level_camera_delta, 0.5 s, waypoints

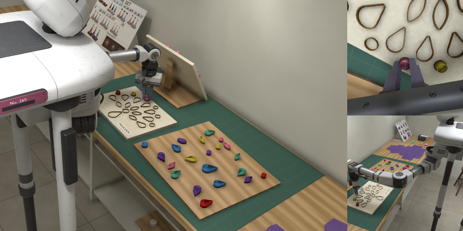R -7 1009 1654, 0 100 0, -99 0 14, 18. Base. Camera 1843, 6 55 83, 99 -11 0

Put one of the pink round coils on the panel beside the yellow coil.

R500501500500501500515 B500500500
